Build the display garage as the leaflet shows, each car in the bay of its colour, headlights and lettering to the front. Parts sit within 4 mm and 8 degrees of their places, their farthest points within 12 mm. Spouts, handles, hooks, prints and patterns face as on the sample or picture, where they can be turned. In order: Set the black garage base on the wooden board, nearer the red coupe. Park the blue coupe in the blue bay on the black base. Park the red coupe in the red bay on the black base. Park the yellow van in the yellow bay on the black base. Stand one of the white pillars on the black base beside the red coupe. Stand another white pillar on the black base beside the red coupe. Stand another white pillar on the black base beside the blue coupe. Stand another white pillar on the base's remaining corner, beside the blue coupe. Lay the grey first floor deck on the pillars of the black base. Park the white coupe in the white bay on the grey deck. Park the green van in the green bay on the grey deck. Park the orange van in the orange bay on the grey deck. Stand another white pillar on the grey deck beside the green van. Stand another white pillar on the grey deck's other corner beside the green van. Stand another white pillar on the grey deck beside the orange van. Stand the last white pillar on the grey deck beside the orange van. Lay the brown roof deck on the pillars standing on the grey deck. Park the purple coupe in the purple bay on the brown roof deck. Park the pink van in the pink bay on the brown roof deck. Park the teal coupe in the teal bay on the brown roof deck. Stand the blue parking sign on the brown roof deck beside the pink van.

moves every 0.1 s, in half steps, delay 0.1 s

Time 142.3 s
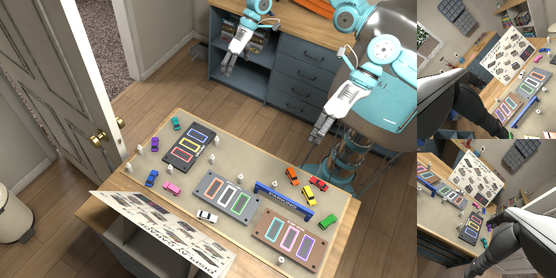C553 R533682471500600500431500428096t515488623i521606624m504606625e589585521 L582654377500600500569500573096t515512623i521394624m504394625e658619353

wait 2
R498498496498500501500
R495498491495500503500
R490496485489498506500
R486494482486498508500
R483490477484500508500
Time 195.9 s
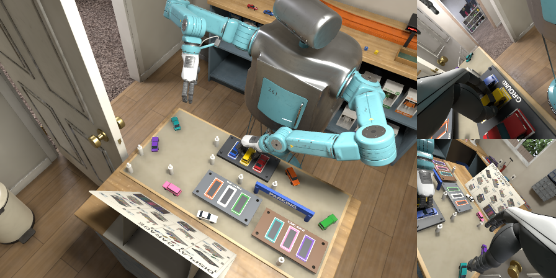C553 R492697453500600500477500403079t515500624i521594625m504594625e476670543 L547749418500600500584500445022t516472624i521435625m504435625e618663369

Lt500501500i500498500m500498500
Lt500502500i500498500m500497500
Lt500502500i500497500m500497501
Lm500496501
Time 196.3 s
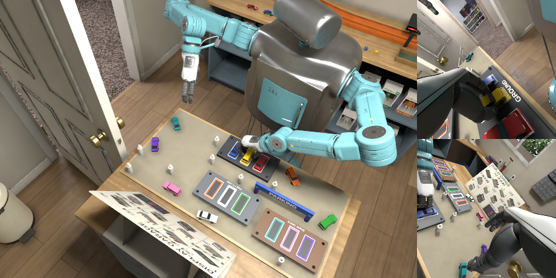C553 R492697453500600500477500403079t515500624i521594625m504594625e476670543 L548749418499600500584501445026t515474624i521433625m504434624e618664369

hold
L499496498m500496501
L500488500m500496501
L500474500
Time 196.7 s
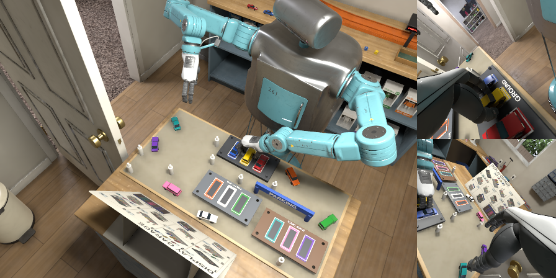C553 R492697453500600500477500403079t515500624i521594625m504594625e476670543 L548749418499600500584500445029t515475624i521431625m504432625e618663369

L500464500
L500470500t500501500i500499500m500501500
L500482500m500501500
L500492500
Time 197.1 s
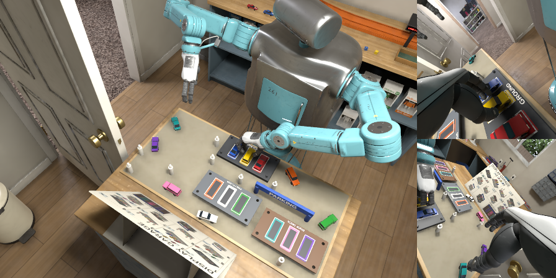C553 R492697453500600500477500403079t515500624i521594625m504594625e476670543 L548743418499600500584500445031t515476624i521431625m504430625e620660370

L500496500502500499500
hold
hold
hold
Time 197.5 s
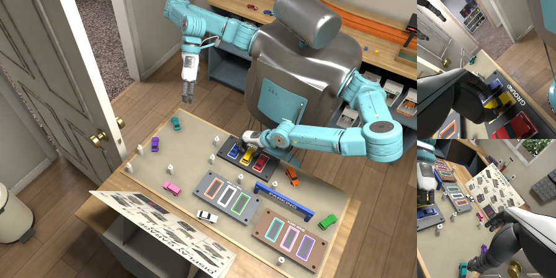C553 R492697453500600500477500403079t515500624i521594625m504594625e476670543 L548742418500600500584500445031t515476624i521430625m504430625e621659370

Lt500503501i500496501m500502499
Lt499512502i498486502m500514490
Lt500525501i496474501m501524473
Lt500529499i495473498m502521460
Lt501524497i496480496m502511463
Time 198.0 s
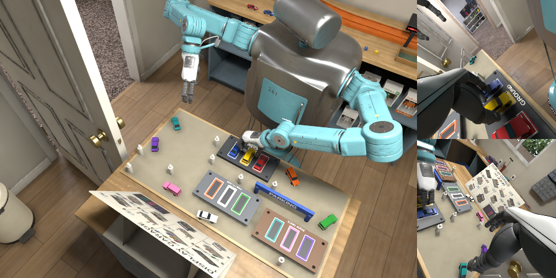C553 R492697453500600500477500403079t515500624i521594625m504594625e476670543 L548742418500600500584500445043t515488626i519415628m504445613e621659370

Lm501501479
Li499494498m500501491
Lm500501496
Lt500499500i500503500
